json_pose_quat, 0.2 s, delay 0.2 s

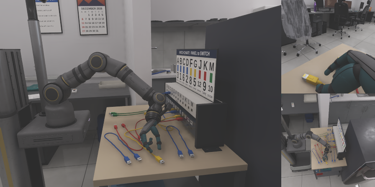R 475 -315 33, 26 -60 -76, -92 -39 -1, 13, tips 12 21 105, 12 58 105, 5 37 62. Base. Camera 352 -933 394, 12 97 -23, 99 -13 -3
{"arm": {"position": [0.475, -0.315, 0.033], "rotation": [0.190, 0.780, -0.519, 0.293], "gripper": 0.013, "thumb": [0.012, 0.021, 0.105], "index": [0.012, 0.058, 0.105], "middle": [0.005, 0.037, 0.062]}, "base": [0.000, 0.000, 0.000]}

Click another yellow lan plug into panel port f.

{"arm": {"position": [0.482, -0.341, 0.020], "rotation": [0.194, 0.781, -0.513, 0.297], "thumb": [0.013, 0.021, 0.105], "middle": [0.006, 0.037, 0.062]}}
